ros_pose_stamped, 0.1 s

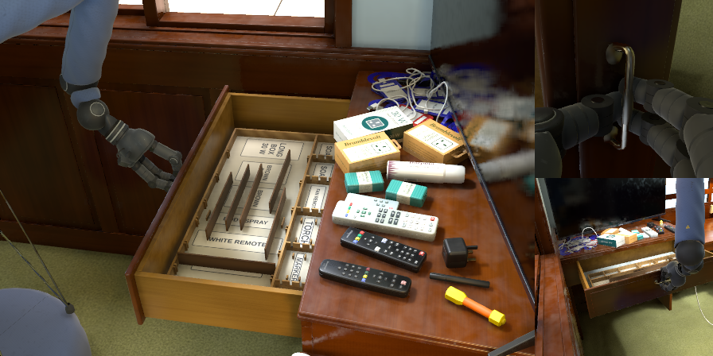R 659 -36 766, 70 -24 -68, -64 22 -74, 0, tips 0 -6 173, 15 5 176, -15 4 176. Base. Camera 808 -1457 1823, 4 79 -61, 99 -10 -7
pose: {position: {x: 0.6585, y: -0.0361, z: 0.7658}, orientation: {x: -0.534, y: 0.744, z: -0.327, w: 0.234}}
gripper: {position: 0.0000}
thumb: {thumb_x: 0.0000, thumb_y: -0.0058, thumb_z: 0.1726}
index: {index_x: 0.0152, index_y: 0.0048, index_z: 0.1757}
middle: {middle_x: -0.0152, middle_y: 0.0045, middle_z: 0.1759}
base: {forward: 0.0000, left: 0.0000, turn_left: 0.000}

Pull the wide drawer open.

pose: {position: {x: 0.6441, y: -0.0349, z: 0.7653}, orientation: {x: -0.537, y: 0.746, z: -0.321, w: 0.229}}
thumb: {thumb_x: 0.0000, thumb_y: 0.0241, thumb_z: 0.1527}
index: {index_x: 0.0152, index_y: -0.0194, index_z: 0.1612}
middle: {middle_x: -0.0152, middle_y: -0.0189, middle_z: 0.1616}
base: {forward: 0.0002, left: 0.0000, turn_left: 0.000}
